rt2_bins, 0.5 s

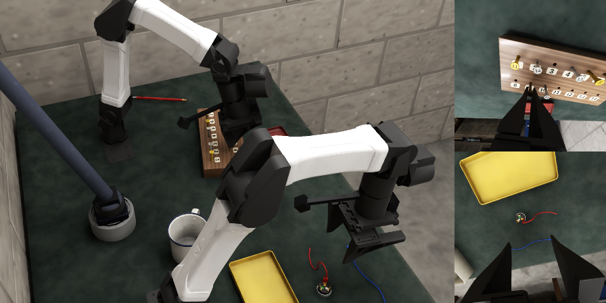R 398 -296 917, -6 -1 -100, 9 100 -1, 75. L 322 109 860, 24 -5 -97, 24 97 1, 10. Camera -10 -807 1742, 24 69 -68, 94 -34 0

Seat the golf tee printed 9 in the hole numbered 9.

0 128 128 128 128 128 128 0 128 127 128 127 129 128 181
